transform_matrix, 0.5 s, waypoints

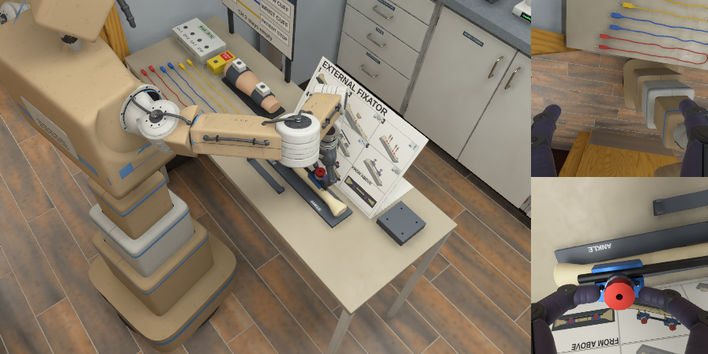R 354 -495 116, 0 1 -100, 41 91 1, 37, tips 0 -27 130, 0 27 131. L 299 280 326, 0 0 -100, 0 -100 0, 126, tips 0 75 146, 0 -74 147. Base. Camera -339 -888 1215, 43 38 -82, 66 -76 0
right matrix: -0.911 0.412 -0.004 0.354 0.412 0.911 0.008 -0.495 0.007 0.006 -1.000 0.116; gripper: 0.037; thumb: 0.000 -0.027 0.130; index: 0.000 0.027 0.131
left matrix: 1.000 0.000 -0.002 0.299 0.000 -1.000 0.002 0.280 -0.002 -0.002 -1.000 0.326; gripper: 0.126; thumb: 0.000 0.075 0.146; index: 0.000 -0.074 0.147
base: 0.000 0.000 0.000

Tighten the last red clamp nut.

right matrix: -0.728 -0.686 -0.006 0.354 -0.686 0.728 0.002 -0.496 0.003 0.006 -1.000 0.116; thumb: 0.000 -0.026 0.130
left matrix: 1.000 0.000 -0.002 0.298 0.000 -1.000 0.001 0.281 -0.002 -0.001 -1.000 0.327
